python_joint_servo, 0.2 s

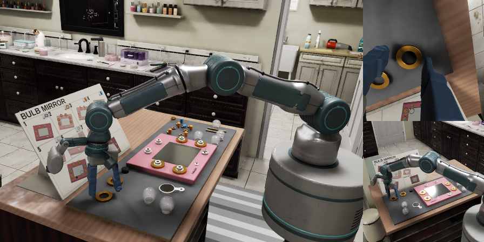R joints -59 66 49 2 60 75, 417 666 43, 3 9 -100, 27 96 9, 62. Torso joints 199. Base. Camera -321 1061 609, 65 -67 -37, -70 -71 6
arm.servo_j([-1.037, 1.147, 0.850, 0.027, 1.050, 1.304])
arm.gripper.move(0.062)
torso.move(0.199)
base.move(0.000, 0.000, 0.000)

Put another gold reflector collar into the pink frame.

arm.servo_j([-1.037, 1.160, 0.868, 0.028, 1.017, 1.303])
